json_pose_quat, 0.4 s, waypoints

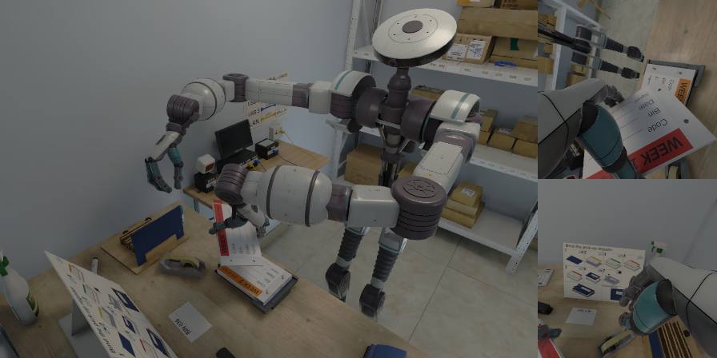R 725 -385 345, 7 43 -90, 97 -23 -3, 11, tips 21 42 153, 33 73 155, 9 74 154. L 636 -189 212, 13 -54 -83, 85 -37 38, 119, tips 21 23 146, 30 -140 148, 6 -140 150. Base. Camera 1176 430 916, -63 -57 -52, -67 74 1
{"right": {"position": [0.725, -0.385, 0.345], "rotation": [0.151, -0.768, -0.600, -0.166], "gripper": 0.011, "thumb": [0.021, 0.042, 0.153], "index": [0.033, 0.073, 0.155], "middle": [0.009, 0.074, 0.154]}, "left": {"position": [0.636, -0.189, 0.212], "rotation": [0.279, 0.822, 0.489, -0.084], "gripper": 0.119, "thumb": [0.021, 0.023, 0.146], "index": [0.030, -0.140, 0.148], "middle": [0.006, -0.140, 0.150]}, "base": [0.000, 0.000, 0.000]}

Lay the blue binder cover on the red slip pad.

{"right": {"position": [0.714, -0.429, 0.306], "rotation": [0.099, -0.889, -0.412, -0.173], "index": [0.033, 0.074, 0.155]}, "left": {"position": [0.620, -0.178, 0.164], "rotation": [0.107, 0.764, 0.635, -0.047], "thumb": [0.020, 0.012, 0.149], "index": [0.029, -0.128, 0.153], "middle": [0.006, -0.133, 0.151]}}
